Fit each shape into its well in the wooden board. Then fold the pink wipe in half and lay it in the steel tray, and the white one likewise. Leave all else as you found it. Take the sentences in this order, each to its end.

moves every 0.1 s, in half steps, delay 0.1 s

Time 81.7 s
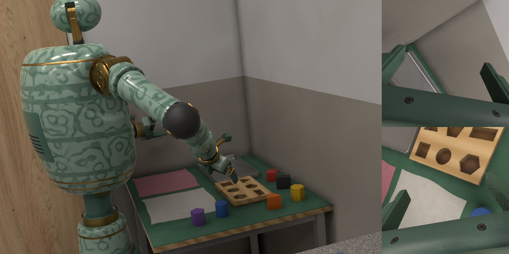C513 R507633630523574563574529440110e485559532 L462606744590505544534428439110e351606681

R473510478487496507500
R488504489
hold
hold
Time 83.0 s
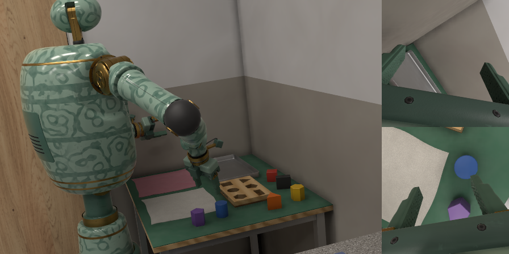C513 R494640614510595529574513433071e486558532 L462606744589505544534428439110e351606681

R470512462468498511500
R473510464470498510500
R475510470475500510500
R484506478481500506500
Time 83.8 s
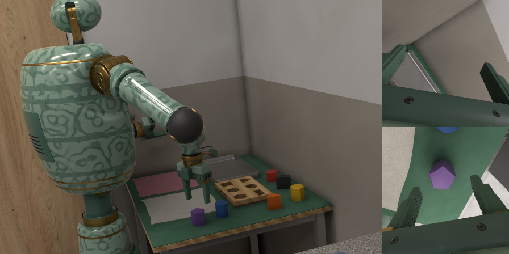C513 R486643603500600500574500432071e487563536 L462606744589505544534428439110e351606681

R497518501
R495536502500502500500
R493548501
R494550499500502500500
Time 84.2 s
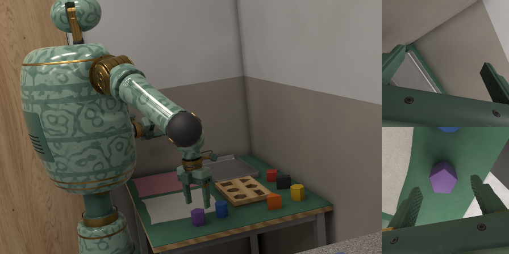C513 R485648604500600500573500432071e486566536 L462606744589505544534428439110e351606681

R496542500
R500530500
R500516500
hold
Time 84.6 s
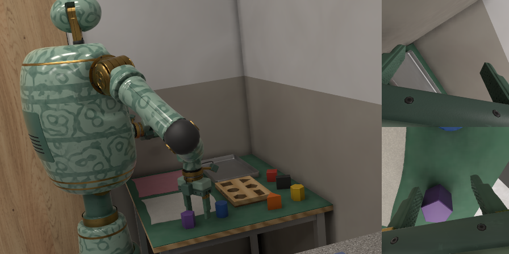C513 R485657604500600500573500431071e484571538 L462606744589505544534428439110e351606681

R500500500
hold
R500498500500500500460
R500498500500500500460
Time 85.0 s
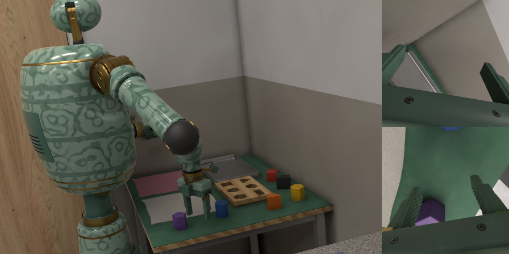C513 R485657604500600500573500431066e484571538 L462606744589505544534428439110e351606681

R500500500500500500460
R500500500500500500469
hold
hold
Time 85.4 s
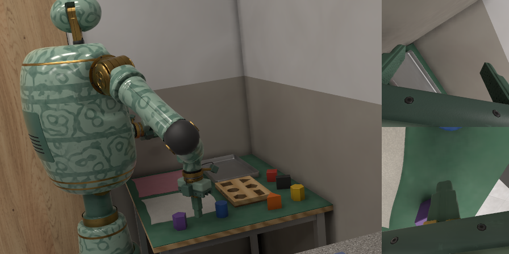C513 R485657604500600500573500431000e484571538 L462606744589505544534428439110e351606681

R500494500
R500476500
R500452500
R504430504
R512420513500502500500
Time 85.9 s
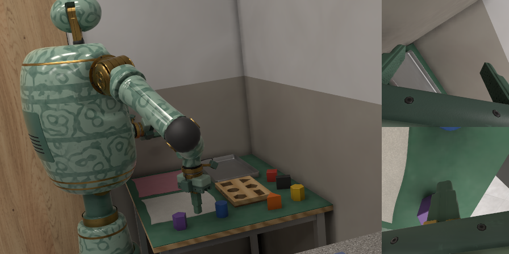C513 R485651604500600500573500431000e485568537 L462606744589505544534428439110e351606681

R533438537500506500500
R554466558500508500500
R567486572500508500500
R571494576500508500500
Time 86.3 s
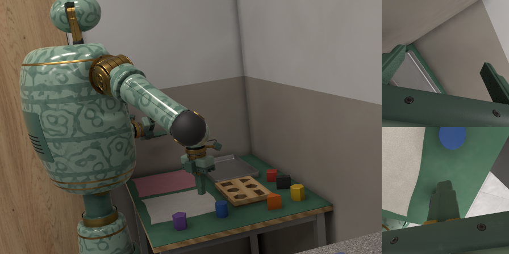C513 R491639611500600500570500429000e489567541 L462606744589505544534428439110e351606681

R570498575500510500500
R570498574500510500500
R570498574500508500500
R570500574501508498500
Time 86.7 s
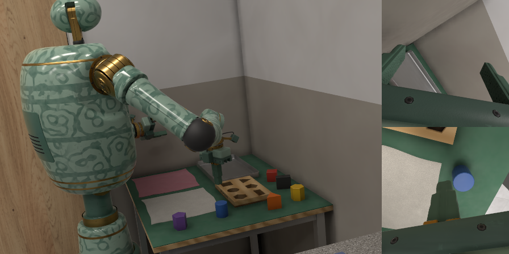C513 R507638627500600499565500424000e495576557 L462606744589505544534428439110e351606681

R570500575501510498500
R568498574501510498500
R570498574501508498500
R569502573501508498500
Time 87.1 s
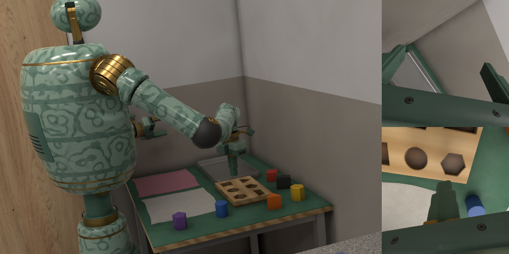C513 R521638644499600499560500420000e500579575 L462606744589505544534428439110e351606681

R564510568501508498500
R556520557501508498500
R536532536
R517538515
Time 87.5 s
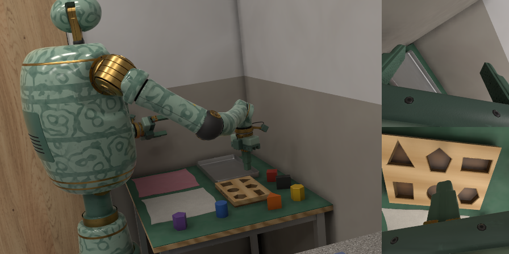C513 R535640659499600499555500417000e502578596 L462606744589505544534428439110e351606680

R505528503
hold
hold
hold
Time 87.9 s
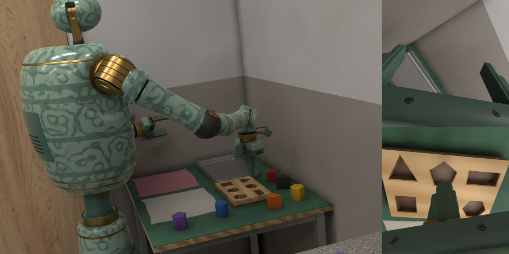C513 R537646661500600500555500416000e501578600 L462606744589505544534428439110e351606681

R489484490500502500540
R474472476499506502540
R453478456499510506540
R434492440498512508540
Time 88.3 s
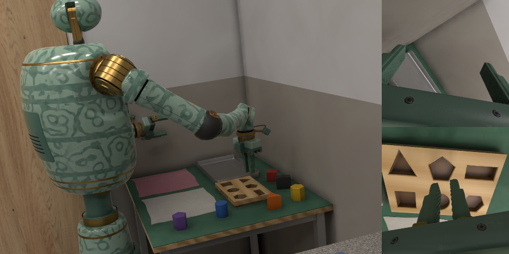C513 R535643659500600500553500415031e501579596 L462606744590505544534428439110e351606681

R425500431497512510500
R420502428497514510500
R418504427497514510500
R418504427496514512500
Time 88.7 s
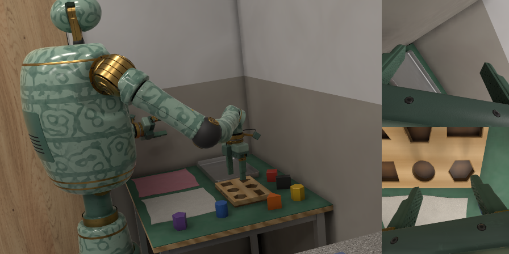C513 R520642645494600499545501411071e499580578 L462606744590505544534428439110e351606681

R418502427496514512500
R420502428496514512500e475490425
R420504428496514512500
R419504426495514511500
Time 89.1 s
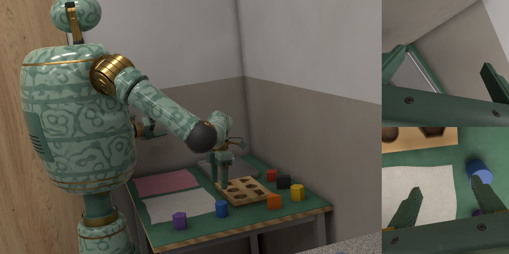C513 R503642629487599498536502407071e495578561 L462606744590505544534428439110e351606681

R418504427496514509500
R420502428496514509500
R422502432495512511500
R430502435496512509500
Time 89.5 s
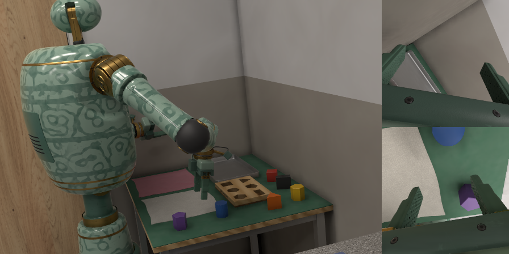C513 R486643614481598496525501403071e490573546 L462606744590505544534428439110e351606681

R443502449496510507500
R457500461497506505500
R477500479498504504500
R492500494
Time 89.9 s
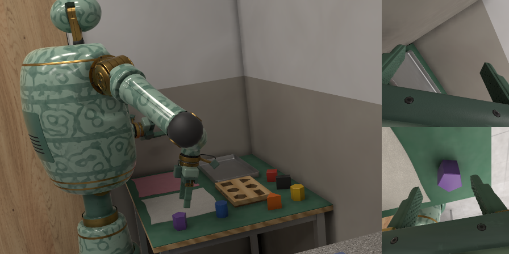C513 R474643602476597495518500402071e486566536 L462606744590505544534428439110e351606681

hold
hold
R494518499
R487536500
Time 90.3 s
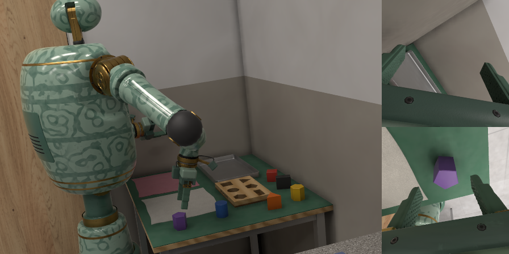C513 R473643601475597495517500402071e486565536 L462606744589505544534428439110e351606681

R482546500
R483548498
R487542498
R492530498
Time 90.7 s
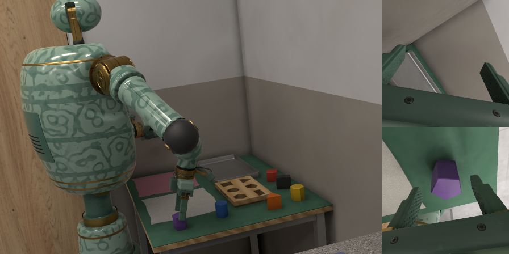C513 R469653601475597495518500402071e483570537 L462606744589505544534428439110e351606681

R496516500
hold
hold
hold
R500498500500500500460
